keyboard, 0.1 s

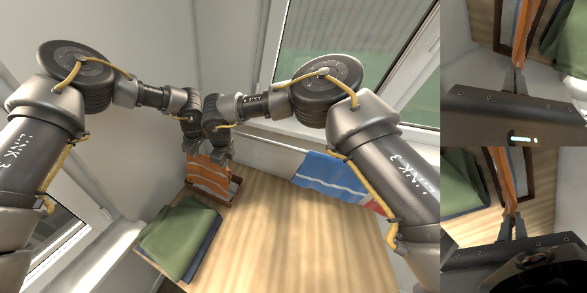R 18 453 437, 9 98 19, 45 -21 87, 8. L -110 452 505, -6 96 26, -45 20 -87, 2. Base. Head 3 39. Camera 744, 0 63 78, 100 0 0

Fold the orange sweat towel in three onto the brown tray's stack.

R> x4
